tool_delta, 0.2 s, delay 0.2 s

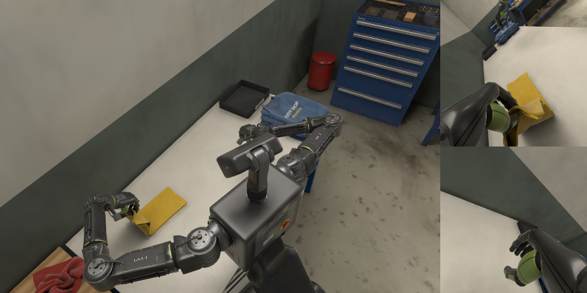R 63 1093 1062, -8 98 19, -40 -21 89, 31, tips 15 24 124, 21 70 125, 4 70 125, -13 71 122, -28 73 109. L -445 1135 698, 1 100 1, -64 2 -77, 4, tips 16 -38 123, 21 -56 125, 4 -57 125, -13 -52 121, -28 -54 109. Base. Camera 1294, -4 73 69, 100 6 0

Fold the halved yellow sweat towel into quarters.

R500500500500500500501t500501500i500500500m500500500r500500500l500500500 L501455487484499501496t500489496i499508497m500503498r500500500l500501500 B500500500
